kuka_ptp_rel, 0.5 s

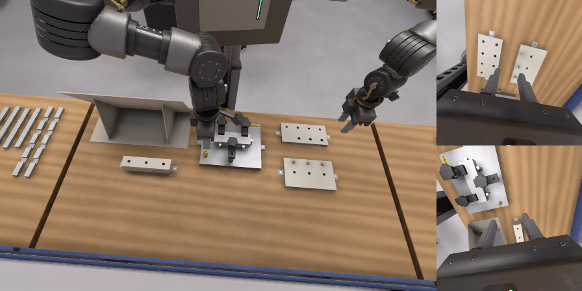R joints 109 16 -111 115 -68 10 108, 454 -113 257, 0 0 -100, 99 -17 0, 54. L joints 110 54 -119 123 -73 3 56, 429 360 226, 0 0 -100, 98 -19 0, 38. Torso joints 875. Base. Camera 811 -139 857, -47 8 -88, 11 99 3

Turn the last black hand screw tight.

END
